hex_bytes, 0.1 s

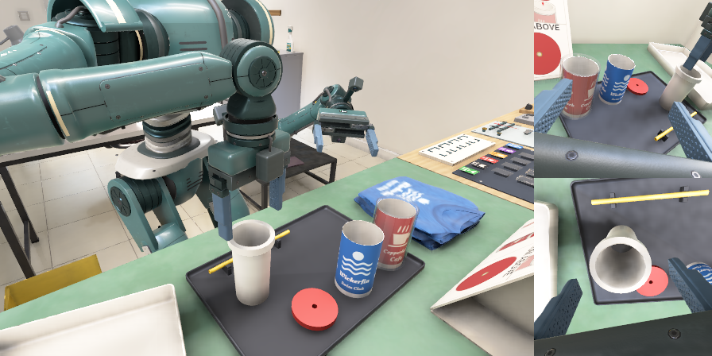R -21 266 379, 0 100 0, 69 0 73, 94. L 170 251 603, -5 24 -97, -100 -7 4, 104. Base. Camera 435, 0 47 88, 100 0 0

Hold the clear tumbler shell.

8017FB80880080080025D8008008008008008000DF800800800
